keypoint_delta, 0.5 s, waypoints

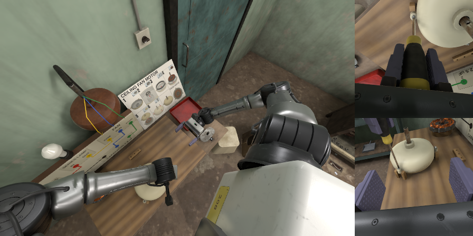R 35 674 215, -73 9 -68, -68 0 73, 94. L -48 657 34, 0 100 0, -100 0 1, 29. Base. Camera 1675, 0 90 44, 100 0 0

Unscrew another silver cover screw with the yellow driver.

R500500500 L500504499528501498470501502 B500500500
